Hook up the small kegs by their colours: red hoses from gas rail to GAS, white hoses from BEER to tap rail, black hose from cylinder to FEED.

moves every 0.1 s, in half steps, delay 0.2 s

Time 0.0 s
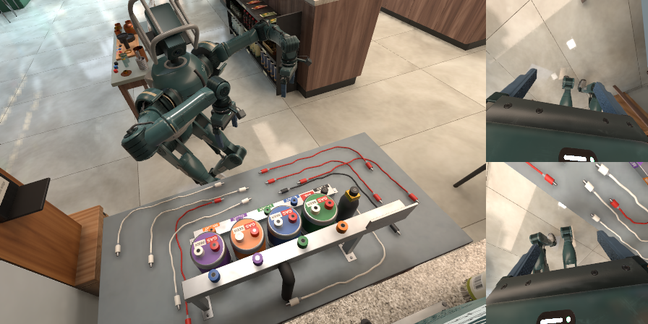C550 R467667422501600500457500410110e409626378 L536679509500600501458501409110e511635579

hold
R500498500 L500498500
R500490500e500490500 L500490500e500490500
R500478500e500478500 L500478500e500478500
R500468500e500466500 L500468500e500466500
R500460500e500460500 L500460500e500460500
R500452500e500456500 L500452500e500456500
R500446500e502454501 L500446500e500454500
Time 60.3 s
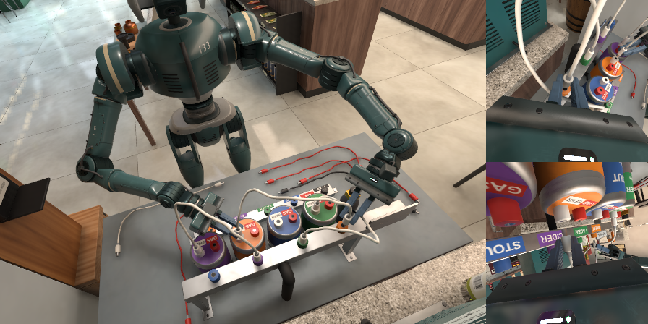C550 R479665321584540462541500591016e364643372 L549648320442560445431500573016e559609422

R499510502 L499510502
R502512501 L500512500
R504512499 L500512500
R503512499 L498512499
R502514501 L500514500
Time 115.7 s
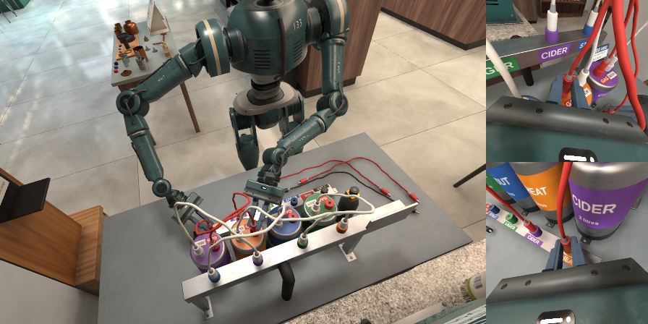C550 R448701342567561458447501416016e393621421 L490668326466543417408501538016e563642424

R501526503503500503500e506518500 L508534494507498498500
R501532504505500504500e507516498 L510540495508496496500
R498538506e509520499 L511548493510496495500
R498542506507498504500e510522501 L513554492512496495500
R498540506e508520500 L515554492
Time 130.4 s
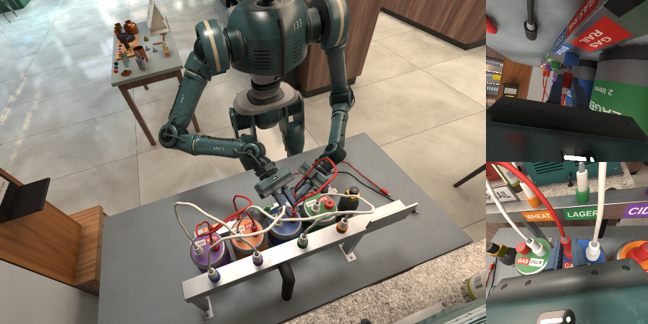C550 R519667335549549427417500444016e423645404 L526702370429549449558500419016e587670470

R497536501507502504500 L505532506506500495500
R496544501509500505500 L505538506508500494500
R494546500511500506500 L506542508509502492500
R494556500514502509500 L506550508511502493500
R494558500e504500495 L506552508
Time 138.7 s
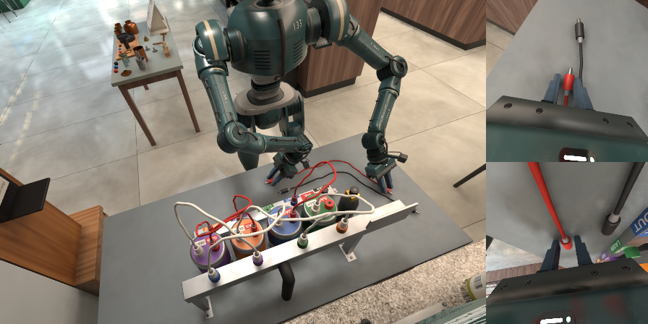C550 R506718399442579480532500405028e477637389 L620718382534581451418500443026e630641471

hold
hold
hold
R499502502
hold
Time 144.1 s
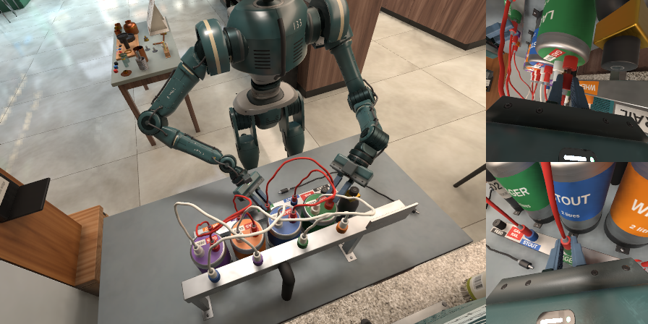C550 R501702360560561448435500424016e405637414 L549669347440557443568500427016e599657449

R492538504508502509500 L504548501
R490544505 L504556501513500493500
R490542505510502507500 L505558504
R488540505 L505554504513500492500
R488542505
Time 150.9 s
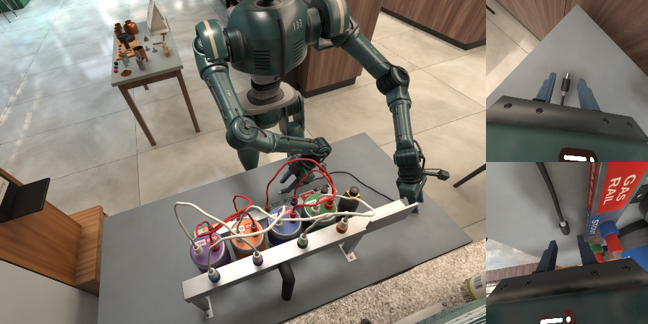C550 R519711386442579481532500405029e485634390 L635711360538586467435500424033e621639448

R500532500 L496532501
R500520500 L500520500
hold
hold
R501502498500500500472 L500502500500498500472
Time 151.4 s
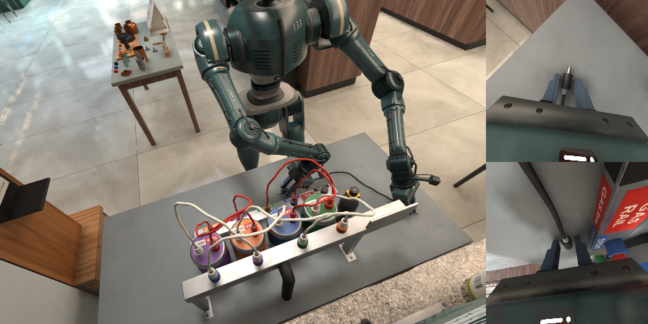C550 R519718386441579481532500405028e487637392 L634718360539586467435500424028e618642447

hold
hold
hold
hold
hold
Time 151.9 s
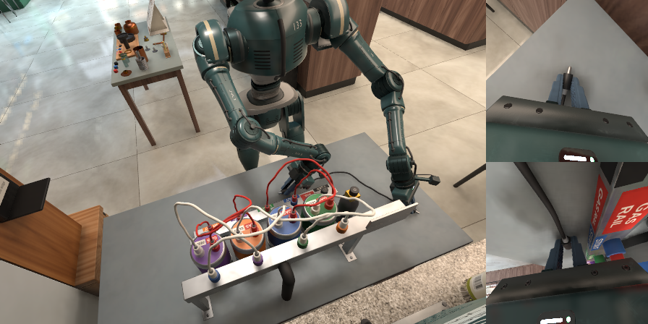C550 R519718386441579480532500405016e487637392 L634718360539586467435500424016e618642447

R503476505 L498474499501500503500e514484502
R509452511501504498500 L491448501505494506500e522474503
R525448520502516488500 L478428504512478516500
R538462531507528477500 L462430509520464529500
R546474527510532461500 L451432508523456539500
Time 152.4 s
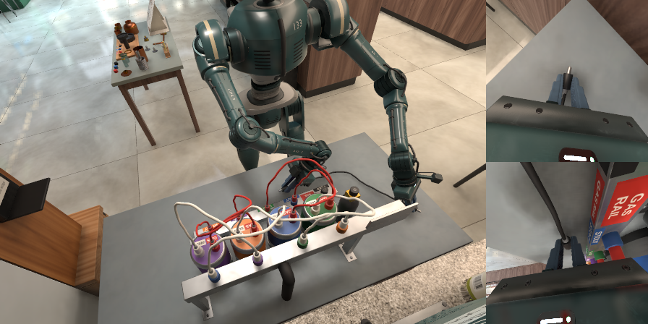C550 R521711388442580482530500404016e486634390 L632711361538588470438500422016e620638447

R546482519507532450500 L447438508522452543500
R546484513504530447500 L444438505517452545500
R548484507502530446500 L440436504515452547500
R548486500502528448500 L437436501510454547500
R545486495499526449500e441506494 L435436499506454546500
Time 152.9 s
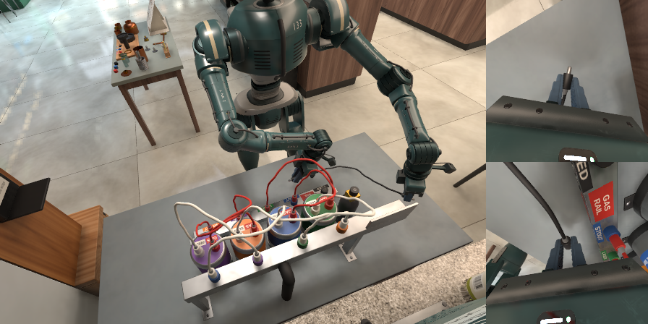C550 R533705393475597499502499400016e473634386 L619694362509600497475499403016e617633438

R544486493495526450500 L432436495502454547500
R543484489492526451500 L428436494498452547500e510508516
R540486485492524453500 L429438492494452546500
R540486481489524455500 L430438489490454545500
R536486478487524454500 L429440486486452546500
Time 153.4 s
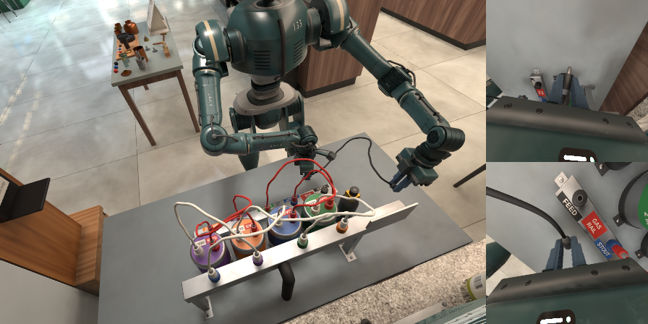C550 R545701391520598495478500402016e459637386 L601677361468595494518500402016e618634440

R535486475485524455500 L428442483482452545500
R531488474482524457500 L428448483476452543500
R529488474482524459500 L430452482473454538500
R527490473479522460500 L428460482472454535500
R523492474479520466500 L431472480473458531500
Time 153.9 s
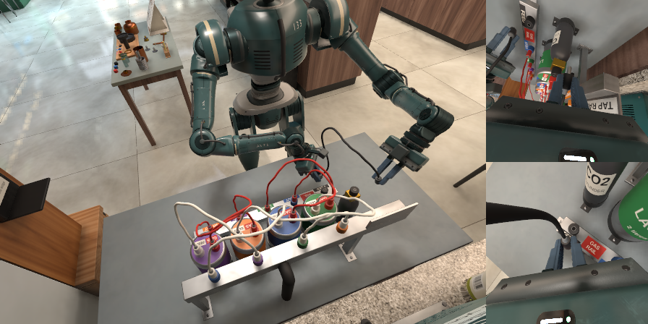C550 R553698385551583477459500409016e451644392 L584663358445576464554499416016e618643449

R515500480486514477500 L443496486478470524500
R509504486492506487500 L465516491485482514500
R504506493 L483518495
hold
hold
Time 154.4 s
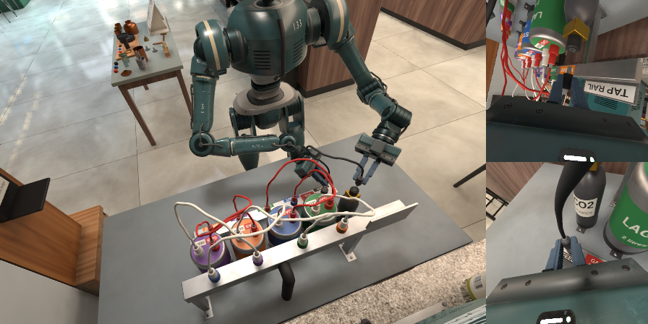C550 R558697380566563459447500415016e447654401 L568659354446550432578500438016e609657461

hold
hold
hold
R501498498
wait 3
R500504500501502498500 L506508506
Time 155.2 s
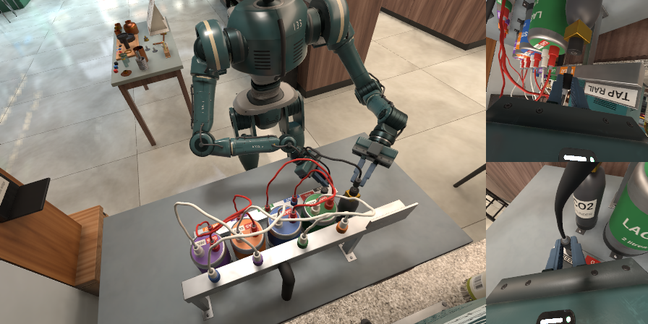C550 R558697379566563459447500415016e448654401 L568660354446551433578500438016e609657460

R501508498499502497500 L511514512497498501500
R499512497 L511518512
R498510499 L508516509
R498510499 L505514504
R500510500 L502512501
R502512501 L498510499
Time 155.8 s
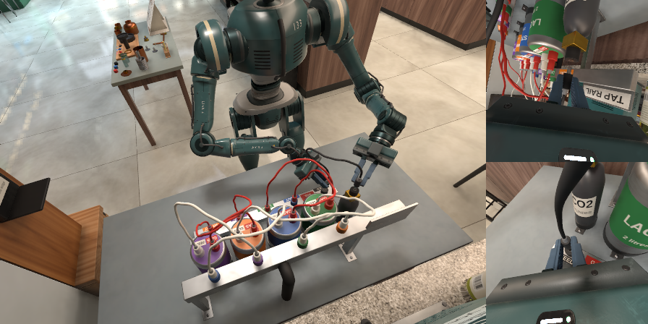C550 R558699379566562458446500416016e447655402 L570663356446550432579500438016e610659465

R500512500 L496512499
R500512500 L499512497
R498514499 L501514498
R498518499501502503500 L502518501504500499500
R496526499503502503500e504500499 L501528503507500498500
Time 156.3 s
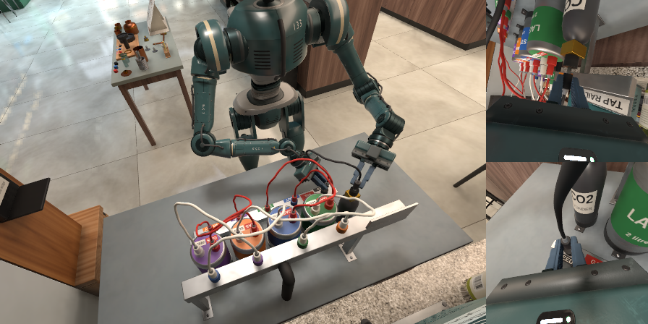C550 R558702379566562458446500416016e448656404 L570666356446549431579500438016e609659465

R494528498505500506500 L501534503508502496500
R494532500505500506500 L503540503509502497500
R492540500506502508500 L503546503511500497500
R490546499507502511500 L503554503514500496500
R490544499 L503556503
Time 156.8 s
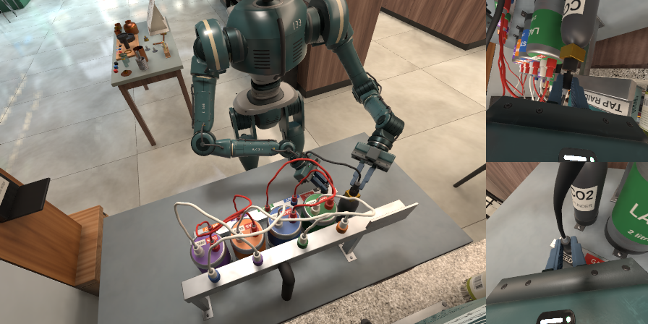C550 R558704379566562458446500416016e448656404 L570668356446549432578500438016e608659465

R488544498 L503558503
R488544498507502511500 L503556503514500494500
hold
hold
hold
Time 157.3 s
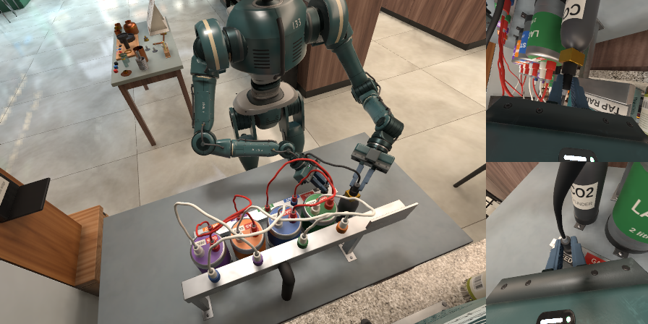C550 R558705379566562458446500416016e448656404 L570669356446550432579501438016e608660465

R492532500506502508500 L502536501509502497500e506498502
R496520499503502505500 L502524501505500497500
R500506500501500503500 L500510500501500498500
R503496499500500500500 L500498500499500497500
R503494499 L498496499
hold
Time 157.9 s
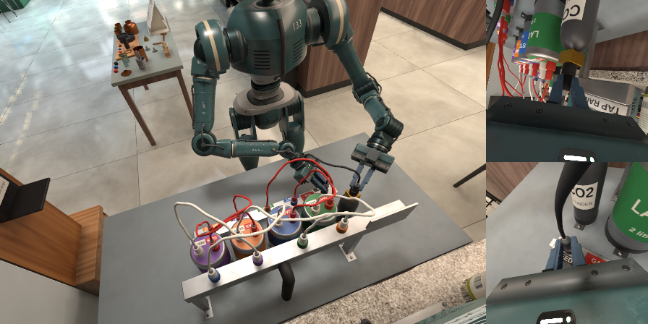C550 R558705379566562457446500416016e448657404 L570669356446549432579500438016e609660466

hold
R503494499499500497514 L500496500497500501514
hold
hold
hold
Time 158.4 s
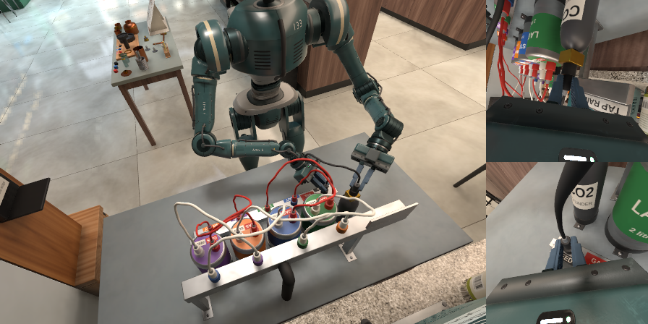C550 R558704379566562457446500416019e448656404 L570669356446549432579500438019e609660466

hold
L500502500
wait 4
R499502502
hold
hold
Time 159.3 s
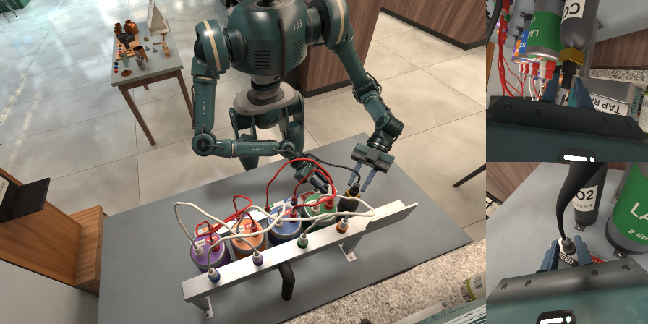C550 R558704379567561457446500416030e448657404 L570669356446549431579500438030e609660466

hold
R482484511 L515486519
R459462523 L528474538
R440436531500498500500e435474492 L532470544
R432416531e427460485 L527476540503500499500
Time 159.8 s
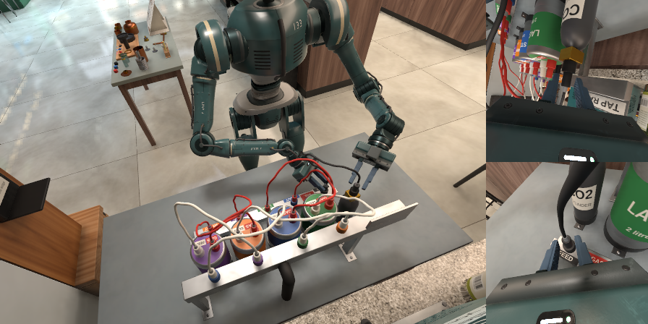C550 R554700381567561457446500416030e443656405 L573666359446549431579500438030e612659469

R431398518500492500500 L526478544
R437390505500488500500 L527478553503502497500
R444384493500482500500 L531478560503502497500
R446384485500480500500 L532480565505500497500
R445382476500478500500 L534484572505500497500
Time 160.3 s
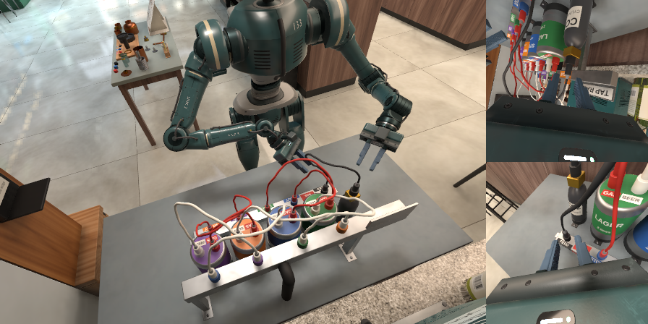C550 R537674385570561463453500412030e424640399 L580660373447552433578499438030e619655480

R443386474501478503503 L534486578506500495503
R436392469501478503500 L536490587506500495500
R428402469500478500500 L536498593506500495500
R414422473500478500500 L535508601506500495500
R401444481502478501500 L535516608508500496503
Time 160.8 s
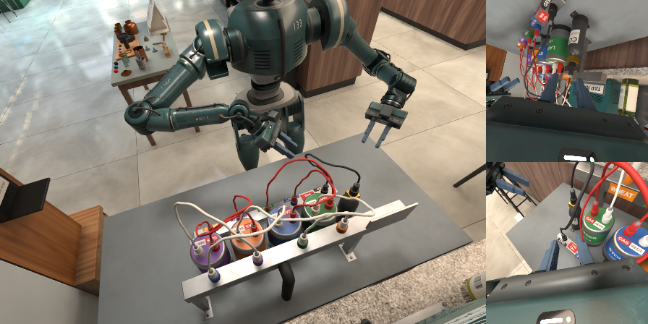C550 R523648379574562476469500405033e409617397 L589656392449556435579499438033e626648496

R392482495503476499500 L532526604508500496500
R388518511501476498503 L526536598506500495500e447494596
R390552524501480498500 L520540584503500497500
R397572533501482498500 L516540570503500499500
R408586538500488500500 L512538554
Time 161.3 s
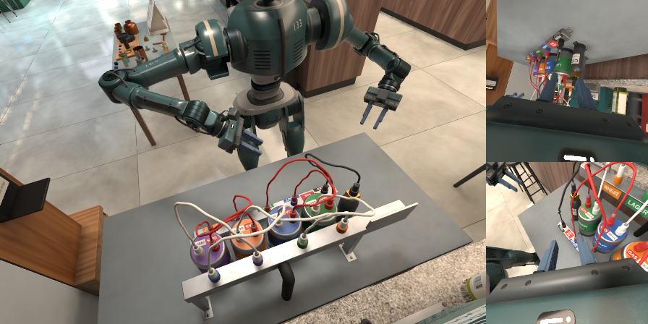C550 R492643379578562492489500401036e387599423 L597663420451561438579500438036e618640529

R418592541500494500500 L507538544
R424594543500496500500 L506534535
R430592541 L503530530
R447576534e495502515 L502522521
R464554527 L500516515
